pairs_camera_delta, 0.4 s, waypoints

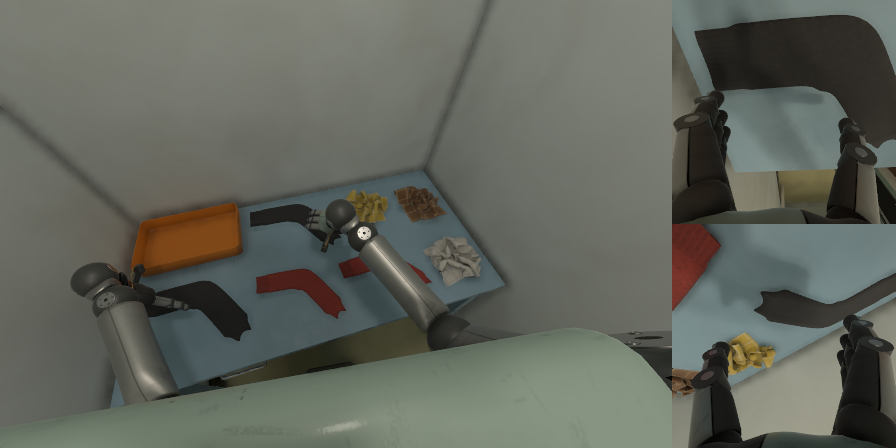R -20 8 835, -13 14 98, -95 -29 -9, 126, tips 0 -75 145, 23 74 147, 0 74 147, -23 74 147. L -531 259 730, 0 58 81, 99 -12 9, 126, tips 0 76 145, 23 -74 147, 0 -74 147, -23 -74 147. Base. Head -9 54. Camera 1625, 0 -58 -81

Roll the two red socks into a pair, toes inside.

R: position x=+179 y=+42 z=-2 rotation rx=-12.9 ry=+12.5 rz=+4.3 thumb thumb_x=+0 thumb_y=+0 thumb_z=+0 index index_x=+0 index_y=+0 index_z=+0 middle middle_x=+0 middle_y=+0 middle_z=+0 ring ring_x=+0 ring_y=+0 ring_z=+0 | L: position x=+0 y=+0 z=+0 rotation rx=+0.0 ry=-0.1 rz=+0.1 | base forward=+0 left=+0 turn_left=+0.0
